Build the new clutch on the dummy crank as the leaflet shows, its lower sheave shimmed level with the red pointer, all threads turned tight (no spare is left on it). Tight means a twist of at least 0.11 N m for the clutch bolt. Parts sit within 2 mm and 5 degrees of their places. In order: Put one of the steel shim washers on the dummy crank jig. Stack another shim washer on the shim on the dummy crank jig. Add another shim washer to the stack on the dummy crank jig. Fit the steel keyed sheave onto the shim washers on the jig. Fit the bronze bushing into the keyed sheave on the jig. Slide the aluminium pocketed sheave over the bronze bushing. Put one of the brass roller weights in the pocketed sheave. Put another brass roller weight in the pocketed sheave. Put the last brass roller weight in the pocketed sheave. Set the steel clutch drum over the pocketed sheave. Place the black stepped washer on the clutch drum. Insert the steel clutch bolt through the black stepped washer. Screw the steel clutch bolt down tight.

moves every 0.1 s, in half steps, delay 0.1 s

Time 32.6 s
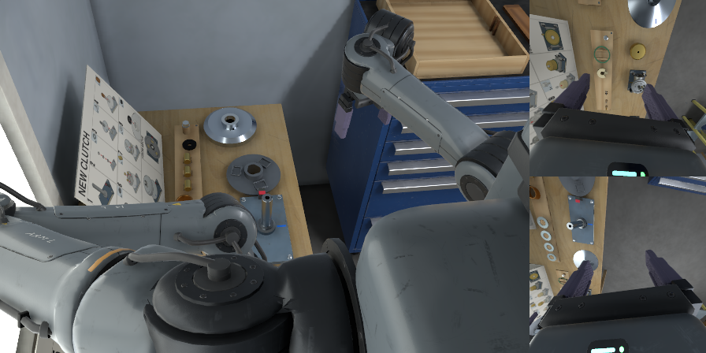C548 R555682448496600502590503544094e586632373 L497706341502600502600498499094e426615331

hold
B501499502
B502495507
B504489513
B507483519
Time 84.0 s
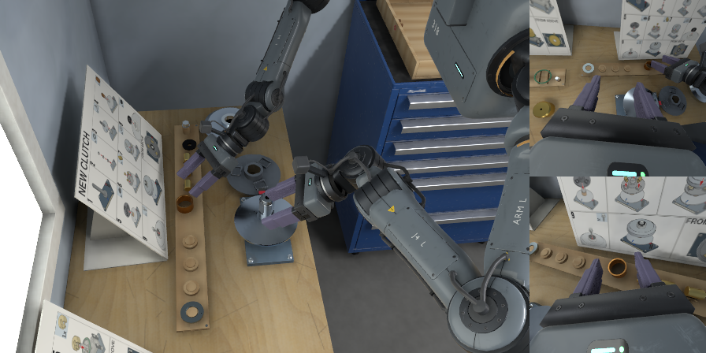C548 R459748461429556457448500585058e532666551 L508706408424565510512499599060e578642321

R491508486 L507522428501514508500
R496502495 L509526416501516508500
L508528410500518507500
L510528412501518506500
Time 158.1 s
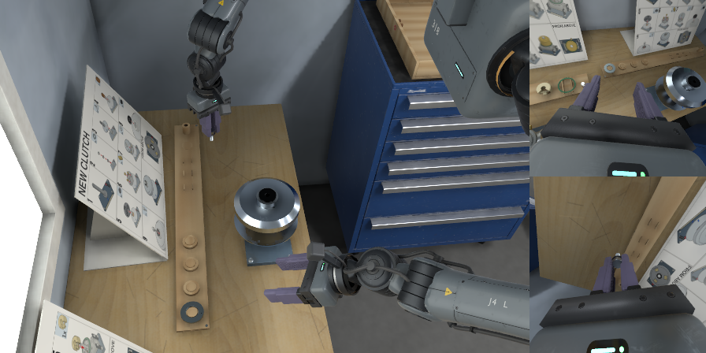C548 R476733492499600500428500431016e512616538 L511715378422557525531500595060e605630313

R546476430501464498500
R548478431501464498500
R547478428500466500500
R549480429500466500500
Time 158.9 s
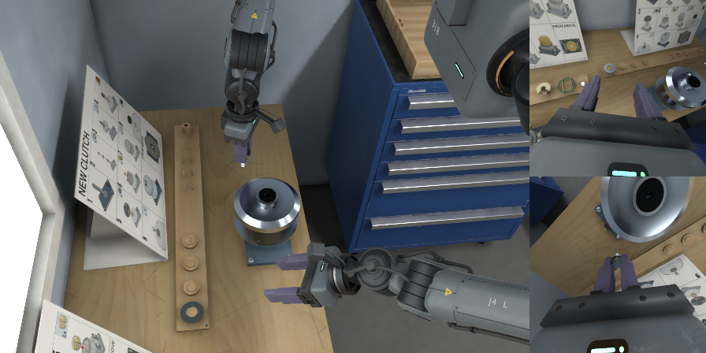C548 R497724461500600500475500403016e511609518 L511715378422557525531500595060e605630313

R546486430500466500500
R545492434500466500500
R542498439500468500500
R528506456500478500500
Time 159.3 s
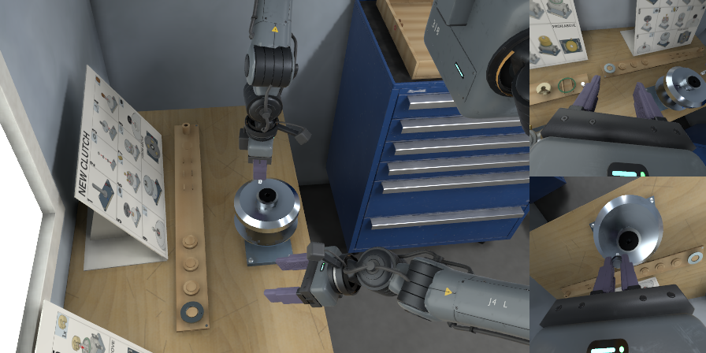C548 R508722446500600501503501400016e512607505 L511715378422557525531501595060e605630313

R518512473500484500500e506502469
R510510487497474500500e519460452
R502504497497466500500e536420430
R498498503500476500500e531440446
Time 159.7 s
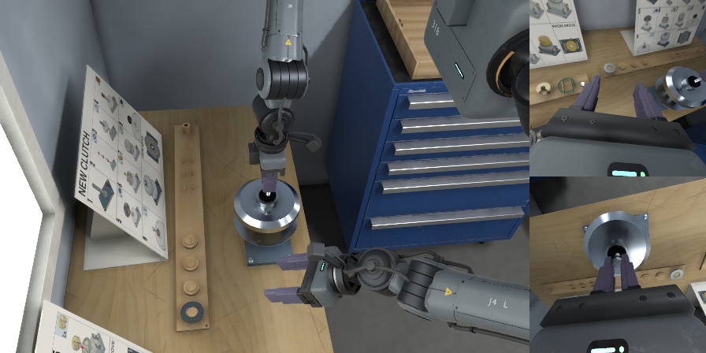C548 R509724443500600500520500402016e517599494 L511715378422557525531501595060e605629313

hold
hold
R500500500
hold
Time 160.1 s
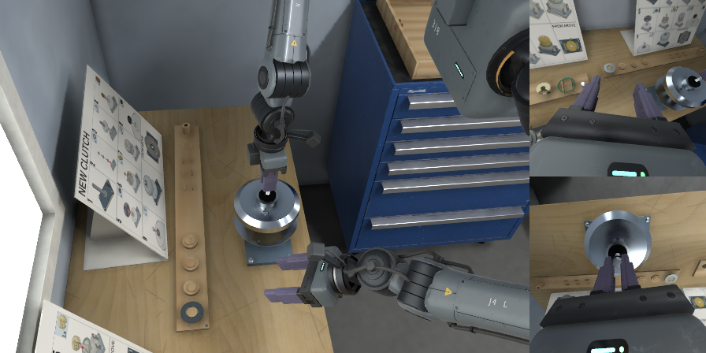C548 R509724443500600500523500403016e518596492 L511715378422557525531501595060e605630313

R500502500
R499504502
R499506502
R500508500
R500512500
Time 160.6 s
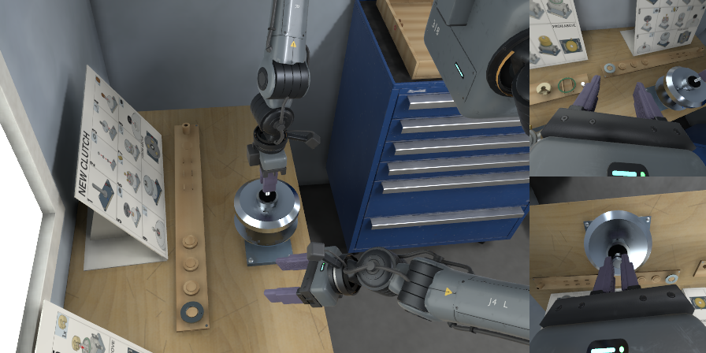C548 R509725444500600500523500403016e518597491 L511715378422557525531501595060e605629313

R500516500
R500516500e502508491
R500514500e502506491
R500512500e500508493
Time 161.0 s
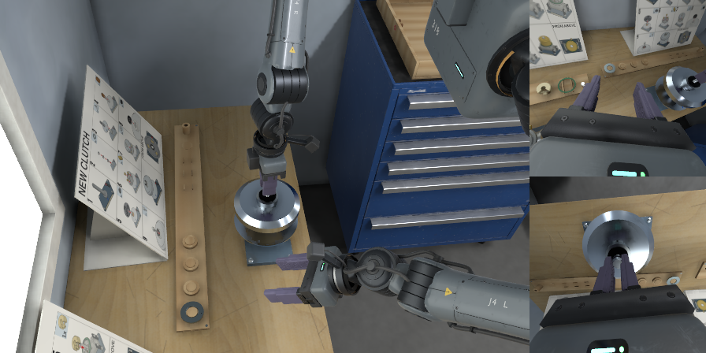C548 R509728444500600500523500403016e518599490 L511715378422557525531501595060e605630313

R500510500
hold
hold
R500502500500544500500e484528528
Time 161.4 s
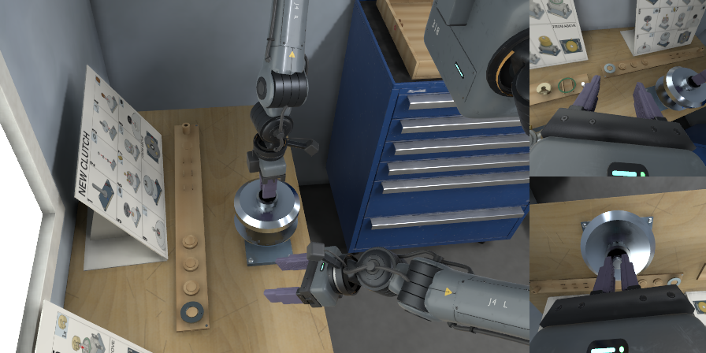C548 R509730444500600500523500403016e518600489 L511715378422557525531501595060e605629313

R500502500500588500500
R500502500498604499500
R500502500498606499500
R500502500500606500500
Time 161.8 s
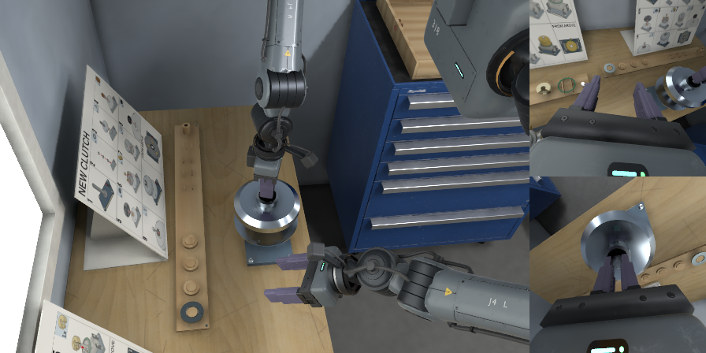C548 R509730444500600500453500412016e514608497 L511715378422557525531501595060e605629313

R500502500500606500500
R500502500499606502500
R500502500500606500500
R500502500498606499500
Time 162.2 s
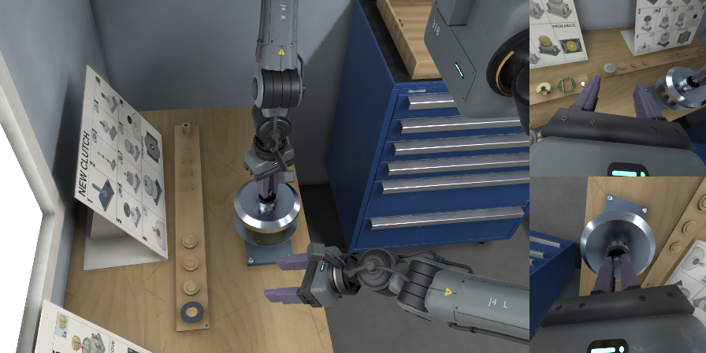C548 R509730444500600500407500462016e512616503 L511715378422557525531501595060e605629313

R500502500499606502500
R500502500500606500500
R500502500500606500500
R500502500500606500500
